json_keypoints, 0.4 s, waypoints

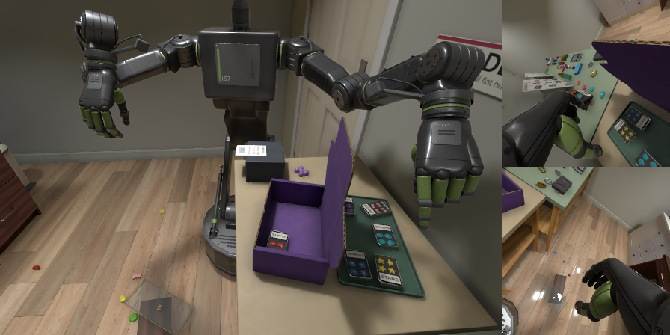R 501 -237 214, -24 0 -97, 97 0 -24, 36, tips 15 21 124, 21 72 125, 4 72 125, -12 73 122, -28 75 109. L 690 415 203, 7 17 -98, -95 31 -1, 52, tips 15 -1 125, 15 -92 126, 6 -44 74, -10 -40 66, -21 -39 60. Base. Camera 1027 172 481, -82 -11 -56, -13 99 0
{"right": {"points": [529.7, -236.8, 330.1, 473.5, -236.6, 220.4, 527.6, -236.6, 206.9], "thumb": [14.9, 21.3, 124.5], "index": [21.0, 71.8, 125.3], "middle": [4.1, 72.5, 125.5], "ring": [-12.4, 73.0, 121.7], "little": [-27.6, 74.9, 109.1]}, "left": {"points": [681.7, 395.0, 320.7, 655.5, 426.6, 202.4, 723.7, 404.3, 203.1], "thumb": [15.0, -1.3, 124.5], "index": [15.3, -92.2, 125.6], "middle": [6.4, -43.8, 74.0], "ring": [-10.0, -40.4, 66.2], "little": [-21.5, -39.1, 59.6]}, "base": [0.0, 0.0, 0.000]}

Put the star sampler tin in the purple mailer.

{"right": {"points": [529.3, -236.7, 330.3, 472.9, -236.4, 220.7, 527.4, -236.4, 207.0], "thumb": [14.7, 21.2, 124.9], "index": [20.9, 72.0, 125.3], "middle": [4.1, 72.7, 125.5], "ring": [-12.4, 72.4, 121.7], "little": [-27.5, 75.1, 109.1]}, "left": {"points": [687.1, 396.4, 165.1, 660.5, 427.8, 46.8, 728.1, 404.3, 47.0], "thumb": [15.0, -1.5, 124.3], "index": [15.3, -91.9, 125.6], "middle": [6.5, -43.8, 74.2], "ring": [-10.1, -40.2, 65.9], "little": [-20.9, -39.1, 59.1]}}
